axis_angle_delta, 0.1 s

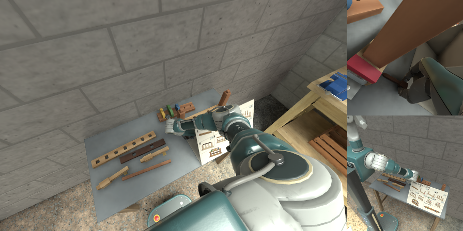R 431 -296 18, -16 0 -99, 0 -100 0, 2, tips 15 34 125, 16 59 125, 7 44 63, -10 42 56, -22 41 51. Base. Head -27 56. Camera 117 -36 866, 50 -25 -83, -45 -89 0

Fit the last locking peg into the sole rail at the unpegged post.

position: -0.1 0.0 -0.3; rotation: -0.74 -0.57 0.36 0.1; gripper: 0.0; thumb: 0.2 1.8 -0.6; index: 0.3 -1.8 -0.7; middle: 0.0 0.0 0.0; ring: 0.0 0.0 0.0; little: 0.0 0.0 0.0
